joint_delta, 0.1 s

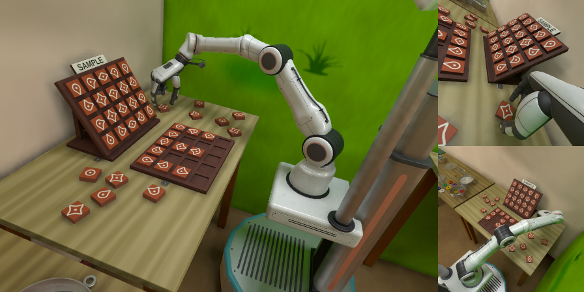R joints 22 42 60 16 82 -110, 761 -134 41, 3 2 -100, 62 79 3, 36, tips 21 27 177, 21 107 178, 9 62 105, -14 57 94, -30 55 84. Torso joints 327. Base. Camera 229 924 602, 19 -82 -55, -94 -31 14

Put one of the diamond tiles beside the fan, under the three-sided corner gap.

R499508503509490489501t500500500m500500499r500500500l500500500 B500500500
